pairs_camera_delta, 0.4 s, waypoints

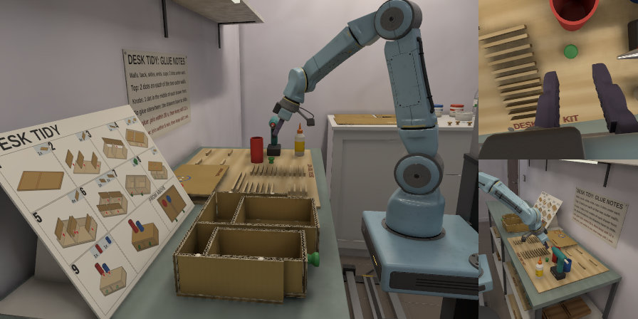R 129 -96 1177, -41 86 32, 18 -26 95, 32. Base. Camera 1205, -3 -96 -26

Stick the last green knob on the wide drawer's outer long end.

position x=-1 y=+66 z=+18 rotation rx=+0.1 ry=+0.3 rz=+0.0 | base forward=+0 left=+0 turn_left=+0.0
